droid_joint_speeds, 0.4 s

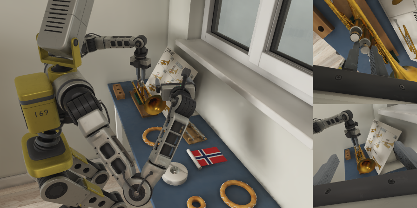R joints 17 47 18 123 -66 67 -30, 397 -206 348, 42 91 -7, 91 -42 2, 110. L joints 90 46 -83 92 -90 97 74, 486 236 159, 1 0 -100, 48 -88 0, 22. Torso joints 338. Base. Camera -103 -907 763, 45 73 -52, 86 -51 2

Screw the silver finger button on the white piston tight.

[0.01, 0.01, 0.00, 0.00, 0.00, 0.00, 0.01, 0.00, 0.06, 0.00, -0.08, -0.01, 0.04, -0.02, 1.17, 0.80, -0.003, 0.000, 0.000, 0.000]
